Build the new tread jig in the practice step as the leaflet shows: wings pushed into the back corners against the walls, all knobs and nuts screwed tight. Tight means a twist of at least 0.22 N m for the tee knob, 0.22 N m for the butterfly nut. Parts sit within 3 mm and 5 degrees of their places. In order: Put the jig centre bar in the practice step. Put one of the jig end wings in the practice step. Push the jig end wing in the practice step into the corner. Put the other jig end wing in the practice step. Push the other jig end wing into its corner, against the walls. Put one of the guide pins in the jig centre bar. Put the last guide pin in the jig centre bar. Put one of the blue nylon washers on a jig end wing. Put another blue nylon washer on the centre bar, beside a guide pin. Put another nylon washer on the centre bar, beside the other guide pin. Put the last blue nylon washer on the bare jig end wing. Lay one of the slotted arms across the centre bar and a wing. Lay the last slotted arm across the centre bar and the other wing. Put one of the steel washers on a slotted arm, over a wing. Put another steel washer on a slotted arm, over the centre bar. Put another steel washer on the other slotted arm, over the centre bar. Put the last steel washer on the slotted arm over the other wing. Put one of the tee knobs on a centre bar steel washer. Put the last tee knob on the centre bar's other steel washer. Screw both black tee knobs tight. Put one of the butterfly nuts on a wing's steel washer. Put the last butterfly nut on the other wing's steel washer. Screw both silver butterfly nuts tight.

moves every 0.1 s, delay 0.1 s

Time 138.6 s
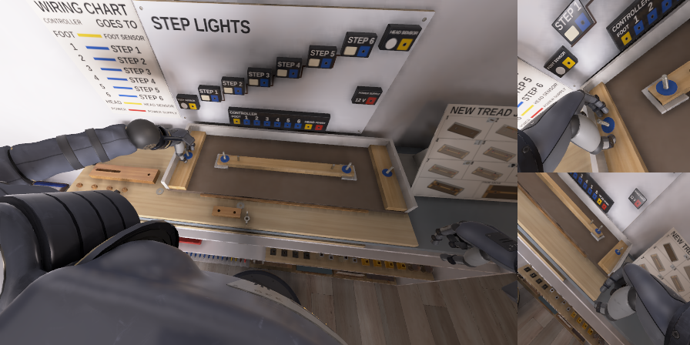C556 R604619279500600500488500599008t515530625i515563626m506543574r490540566l479539559e624549180 L432632363500600500489500401043t515482624i524425626m507424625r490460566l479461560e370565287 E526556

L489474496t500509500e495493485
L477474493e493495473
L463482490e493499461
L452492487e495504453
L447499485
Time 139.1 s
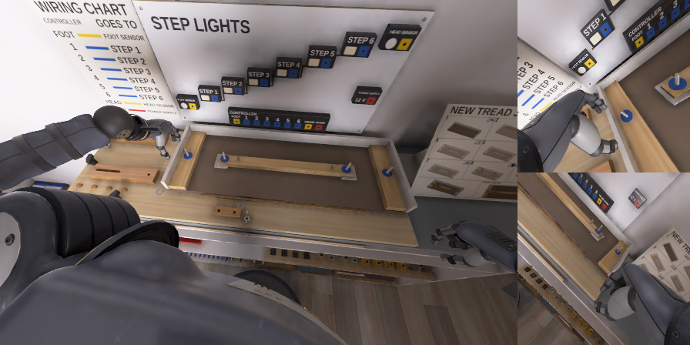C556 R604619279500600500488500599008t515530625i515563626m506543574r490540566l479539559e623549180 L420621360500600500489500401062t515492624i524415626m507415625r490460566l479461560e367563275 E526556

L447502485
L447504486e502499463
L448505486e503499467
L449509486e504500474
L453513486
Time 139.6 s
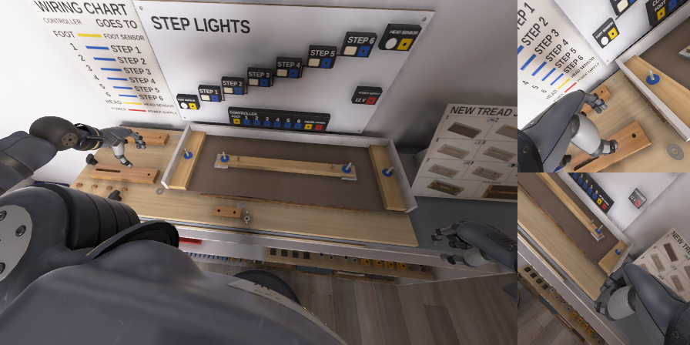C556 R604619279500600500488500599008t515530625i515563626m506543574r490540566l479539559e623549180 L391622352500600500489500401062t515492624i524415626m507415625r490460566l479461560e367563253 E526556

L463517489
L474519493
L486518497
L495515499
L499509500
